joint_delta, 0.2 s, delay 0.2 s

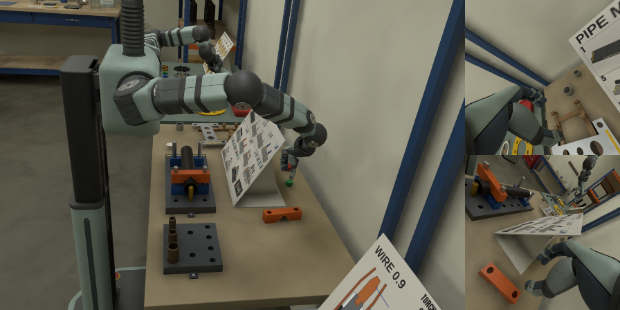R joints 114 29 36 78 13 -51 -113, 537 -161 187, 0 0 -100, -12 99 0, 40, tips 12 13 104, 20 66 105, 5 66 105, -9 33 56. L joints 162 89 35 126 84 22 -33, 410 427 253, 0 0 -100, -91 -41 0, 56, tips 13 -5 104, 20 -73 106, 6 -74 105, -8 -34 56. Torso joints 820. Base. Camera 138 -1212 808, 17 87 -46, 98 -15 8

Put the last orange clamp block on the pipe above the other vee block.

R355474516410475539448501t500500500i500500500m500500500r500500500 L500500500500501500500499t500500500i500500500m500499500r500499500 B500500500
